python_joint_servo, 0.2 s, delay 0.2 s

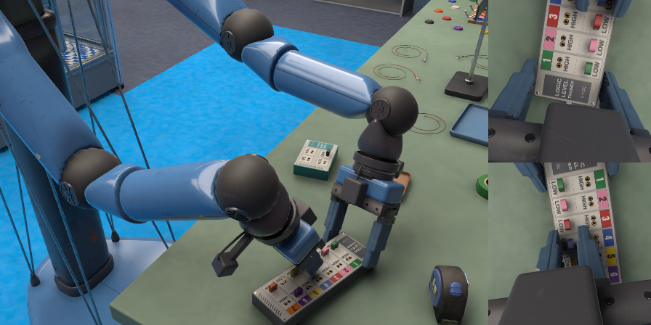R joints 2 41 77 30 -106 -63, 675 -132 45, 16 48 -86, 95 -31 0, 20. L joints -15 65 26 26 -85 -95, 716 -58 27, -1 -45 -89, -94 30 -14, 71. Torso joints 561. Camera 885 -618 592, -45 68 -58, 84 54 -1
right.servo_j([0.041, 0.709, 1.340, 0.526, -1.852, -1.099])
right.gripper.move(0.020)
left.servo_j([-0.265, 1.137, 0.453, 0.452, -1.478, -1.662])
left.gripper.move(0.071)
torso.move(0.561)

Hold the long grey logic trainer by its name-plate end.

right.servo_j([0.045, 0.731, 1.338, 0.531, -1.873, -1.089])
left.servo_j([-0.266, 1.149, 0.384, 0.452, -1.426, -1.690])
left.gripper.move(0.061)
